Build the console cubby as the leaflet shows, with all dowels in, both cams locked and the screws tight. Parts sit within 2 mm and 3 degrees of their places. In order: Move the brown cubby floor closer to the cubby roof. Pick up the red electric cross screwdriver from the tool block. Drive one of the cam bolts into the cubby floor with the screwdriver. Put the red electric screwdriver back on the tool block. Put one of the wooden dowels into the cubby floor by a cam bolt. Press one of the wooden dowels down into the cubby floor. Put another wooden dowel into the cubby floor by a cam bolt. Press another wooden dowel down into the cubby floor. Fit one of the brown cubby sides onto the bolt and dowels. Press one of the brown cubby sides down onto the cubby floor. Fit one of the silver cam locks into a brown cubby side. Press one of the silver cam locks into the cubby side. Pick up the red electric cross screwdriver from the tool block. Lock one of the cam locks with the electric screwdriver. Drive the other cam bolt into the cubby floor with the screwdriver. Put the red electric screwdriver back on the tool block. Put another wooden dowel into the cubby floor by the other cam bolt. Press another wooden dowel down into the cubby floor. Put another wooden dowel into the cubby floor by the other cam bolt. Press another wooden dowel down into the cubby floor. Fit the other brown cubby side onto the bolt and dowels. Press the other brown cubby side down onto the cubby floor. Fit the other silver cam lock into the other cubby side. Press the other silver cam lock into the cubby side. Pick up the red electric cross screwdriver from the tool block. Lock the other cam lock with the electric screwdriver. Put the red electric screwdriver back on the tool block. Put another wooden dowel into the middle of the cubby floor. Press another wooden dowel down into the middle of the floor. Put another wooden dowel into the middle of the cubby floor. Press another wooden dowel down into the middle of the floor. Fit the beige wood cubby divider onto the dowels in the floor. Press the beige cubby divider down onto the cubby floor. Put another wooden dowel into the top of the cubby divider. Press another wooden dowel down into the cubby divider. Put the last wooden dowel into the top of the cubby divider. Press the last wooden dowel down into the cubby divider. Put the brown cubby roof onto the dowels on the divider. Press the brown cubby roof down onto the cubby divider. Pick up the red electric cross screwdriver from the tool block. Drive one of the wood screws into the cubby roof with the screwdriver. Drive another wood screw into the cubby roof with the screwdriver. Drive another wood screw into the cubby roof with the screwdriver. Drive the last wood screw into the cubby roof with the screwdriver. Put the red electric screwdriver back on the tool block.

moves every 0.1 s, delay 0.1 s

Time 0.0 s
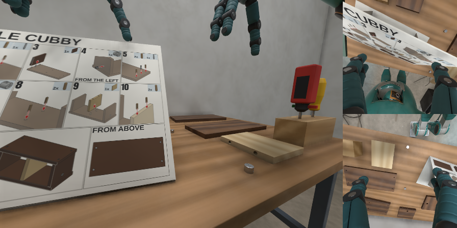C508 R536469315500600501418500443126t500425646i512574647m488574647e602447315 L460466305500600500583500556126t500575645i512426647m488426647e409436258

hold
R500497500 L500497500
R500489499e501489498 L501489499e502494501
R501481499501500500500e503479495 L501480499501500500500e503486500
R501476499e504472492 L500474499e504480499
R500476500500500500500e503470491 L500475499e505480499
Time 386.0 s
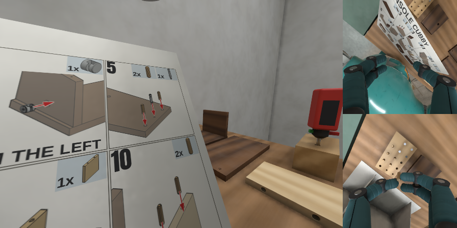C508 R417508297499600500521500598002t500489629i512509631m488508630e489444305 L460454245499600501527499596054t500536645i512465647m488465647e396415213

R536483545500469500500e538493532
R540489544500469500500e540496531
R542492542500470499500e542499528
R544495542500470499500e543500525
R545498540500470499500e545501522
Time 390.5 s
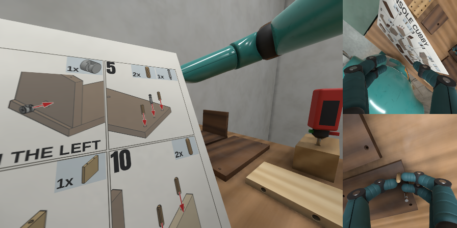C508 R500543349500600499405500470008t500486629i512511631m488511630e568461335 L460454245498600501527499596054t500536645i512465647m488465647e396415213

hold
hold
hold
R500498500
R500493500
R499488499501500500500
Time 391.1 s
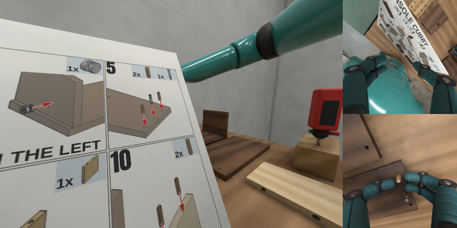C508 R500543349500600499405500470016t500483629i512517631m488517630e569461334 L460454245498600501527499596054t500536645i512465647m488465647e396415213

R499486499
R496489496501500500500
R492495492
R491501491
R494504495
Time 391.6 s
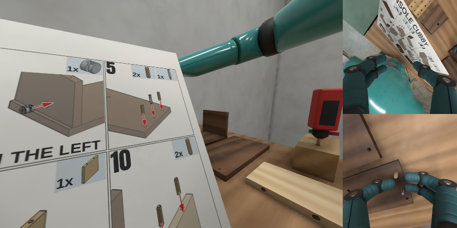C508 R498537347500600500405500470016t500483629i512517631m488517630e568459334 L460454245498600501527499596054t500536645i512465647m488465647e396415213

R497507498
R500508499
R501508500
R500509500t500499501
R500509499t500499502
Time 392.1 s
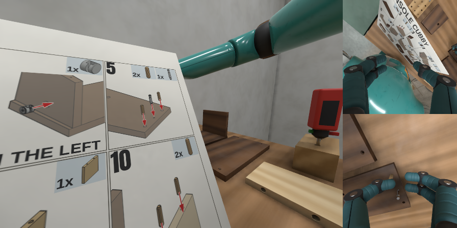C508 R497540346500600500405500470016t500483628i512517631m488517630e567460335 L460454245498600501527499596054t500536645i512465647m488465647e396415213

R500510499t500498503
R500510499t500498504
R500510499t500498505
R500510499t500498506
hold
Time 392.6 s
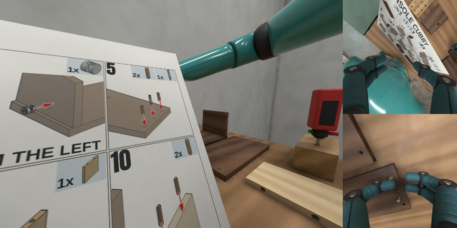C508 R497542346501600501405501470016t500483626i512517631m488517630e566461335 L460455245498600501527499596054t500536645i512465647m488465647e396415214

Rt500497507
Rt500496507
Rt500496508
Rt500495508
hold
R500506499
R500500499t500494507
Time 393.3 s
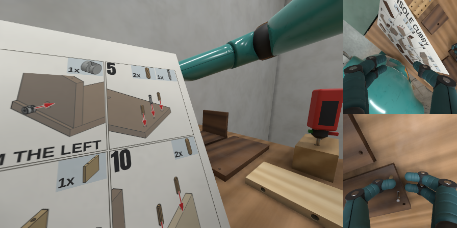C508 R497541346501600501405501470015t500484629i512517631m488517630e566461335 L460455245498600501527499596054t500536645i512465647m488465647e396415214

R499490501499502501500
R497479505499505501500e501488498
R488468511500512501500t500500498
R475462515501521500500t500503495
R463463511500527499500
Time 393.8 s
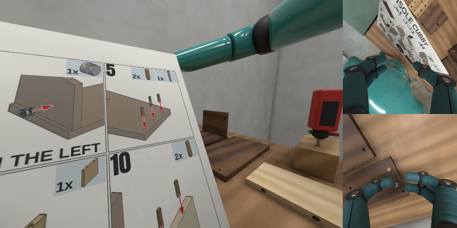C508 R493531349500600500401500484020t500479634i512517631m488517630e565457335 L461455245498600501527499596054t500536645i512465647m488465647e396415213

R454466503500529500500t500502497
R450473492501529500500e453489500
R448480483501529500500e452488496
R447486476501529500500
R448489472501529500500
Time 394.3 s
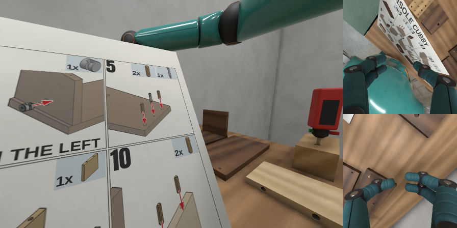C508 R467514346500600500407500537017t500482630i512517631m488517630e542451335 L460454245498600501527499596054t500536645i512465647m488465647e396415213

R450495469500529500500
R450497467500529501500e453496484
R451500464501529501500e454495480
R453501463501529500500e454499477
R455503461500529500500e455501474
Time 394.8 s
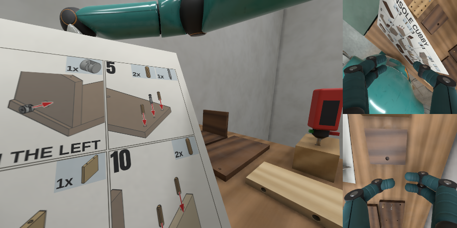C508 R439512328500600500441500580017t500482630i512517631m488517630e515449327 L460454245498600501527500596054t500536645i512465647m488465647e396415213

R456504460501529501500
R459508457501529501500
R463512454500529501500
R471515452500529501500
R481520450501530500500e477504474
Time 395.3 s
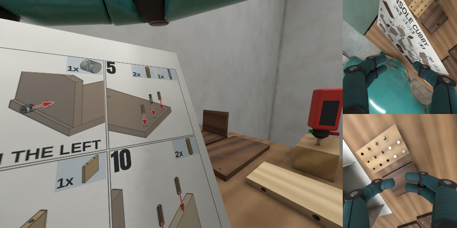C508 R417517304500600500492501600017t500482630i512517631m488517630e492452311 L460454245498600501527500596054t500536645i512465647m488465647e396415213

R493524455501527500500e487502483
R504525464500521501500e495503495
R507522479500514501500e500504501
R505520491e499507501
R501513498
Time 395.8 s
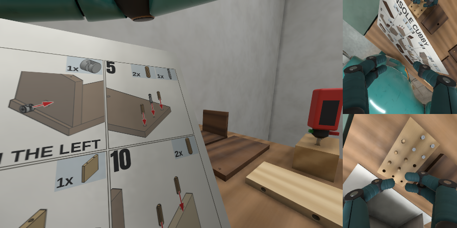C508 R415529285500600500530500595017t500482630i512517631m488517630e485454303 L460454245498600501527499596054t500536645i512465647m488465647e396415213

R500506500
hold
hold
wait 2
R500504500
R500509500
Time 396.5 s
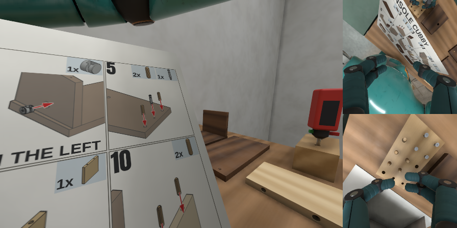C508 R415532285500600500530500595017t500482630i512517631m488517630e485456304 L460455245498600501527499596054t500536645i512465647m488465647e396415213

R500514500
R501515500500500501500
R501515499
R500513500
R500510500
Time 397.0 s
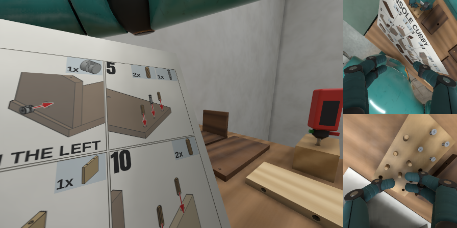C508 R415539285500600500530500595017t500482630i512517631m488517630e484460304 L460454245498600501527499596054t500536645i512465647m488465647e396415213

R500507500
hold
R500501500
hold
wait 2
R501499499
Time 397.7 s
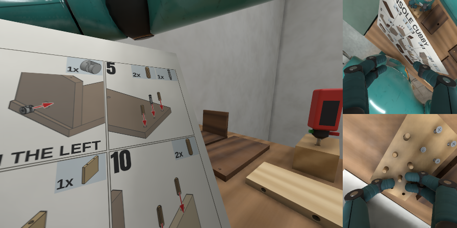C508 R415542285500600500530500595017t500482630i512517631m488517630e484462304 L460454245498600501527499596054t500536645i512465647m488465647e396415213

hold
R500500500
hold
Rt500505500i500494500m500495500
hold
Ri500494499m500495500
Rt500503500m500496500
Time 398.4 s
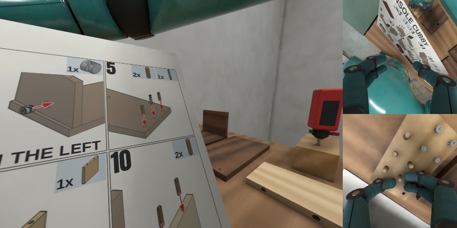C508 R415542285500600500530500595010t500486630i512513631m488513631e484462304 L460455245498600501527499596054t500536645i512465647m488465647e396415213

Rt500500499m500499499
Rt500502498i500497499m500498499
Rt500499500i500499500m500499500
Rt500501500i500499500m500498500
Rt500503499i500498499m500497499
